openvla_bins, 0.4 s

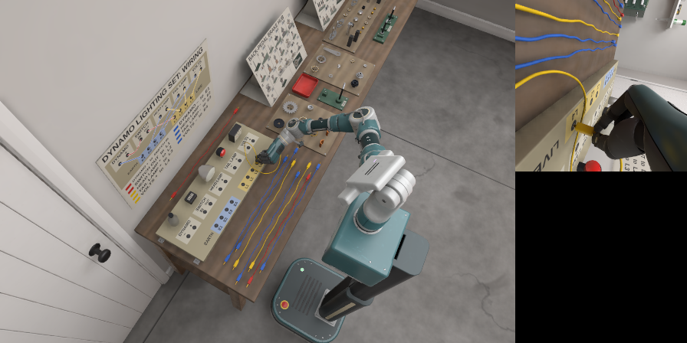R 3 -56 1652, -85 18 50, -9 88 -46, 0, tips 12 39 124, 16 53 126, 6 44 65, -9 41 58, -21 40 52. Base. Camera 1482, 2 -46 -89

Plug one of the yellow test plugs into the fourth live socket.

128 128 130 128 128 128 0 128 128 128 128 128 127 128 129 127 127 129 127 128 128 128 128 128 128
